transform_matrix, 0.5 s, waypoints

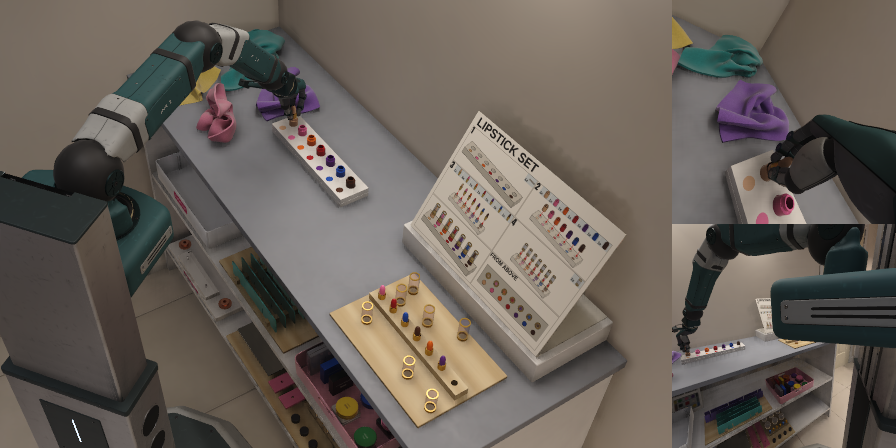R 786 -62 64, 4 0 -100, 99 -11 4, 6, tips 17 36 124, 25 55 125, 7 58 125. Base. Camera -797 -753 1401, 66 24 -71, 35 -94 1
matrix: 0.108 0.993 0.040 0.786 0.994 -0.108 -0.003 -0.062 0.001 0.040 -0.999 0.064; gripper: 0.006; thumb: 0.017 0.036 0.124; index: 0.025 0.055 0.125; middle: 0.007 0.058 0.125
base: 0.000 0.000 0.000

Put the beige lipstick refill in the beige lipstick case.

matrix: 0.108 0.994 0.033 0.785 0.994 -0.108 -0.002 -0.062 0.002 0.033 -0.999 0.081; gripper: 0.029; thumb: 0.016 0.024 0.124; index: 0.025 0.069 0.125; middle: 0.006 0.070 0.125
